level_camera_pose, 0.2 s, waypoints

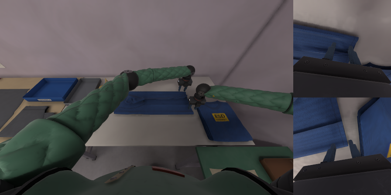R 373 669 462, 0 100 0, 100 0 -4, 41. L 332 658 663, 0 100 0, 100 0 -4, 40. Base. Head 0 49. Camera 723, 0 76 65, 100 1 0
R593667365500600500600500496041 L583665416500600500600500496040 B500500500 E500500

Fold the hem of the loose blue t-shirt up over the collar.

R593672365501600501600499500041 L591671416500600500600500499040
